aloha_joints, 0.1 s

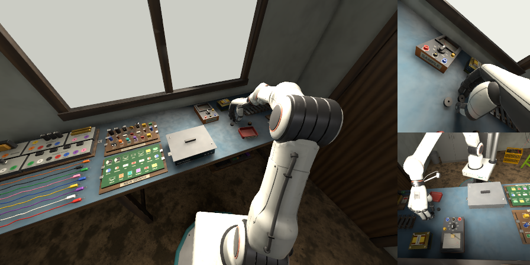R joints 11 26 90 24 44 -71, 743 -31 21, 1 0 -100, 90 43 1, 26, tips 22 42 176, 33 90 178, 9 89 178, -14 57 94, -30 55 85. Torso joints 338. Base. Head 4 45. Camera 22 162 606, 70 5 -71, 8 -100 0
[0.187, 0.461, 1.564, 0.421, 0.762, -1.238, 0.19, 0.022, 0.042, 0.176, 0.033, 0.090, 0.178, 0.009, 0.089, 0.178, -0.014, 0.057, 0.094, -0.030, 0.055, 0.085, 0.338, 0.000, 0.000, 0.000, 0.076, 0.794]

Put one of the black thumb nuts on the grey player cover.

[0.187, 0.461, 1.566, 0.426, 0.758, -1.242, 0.14, 0.022, 0.046, 0.176, 0.033, 0.086, 0.178, 0.009, 0.084, 0.178, -0.014, 0.057, 0.094, -0.030, 0.056, 0.085, 0.338, 0.000, 0.000, 0.000, 0.077, 0.794]
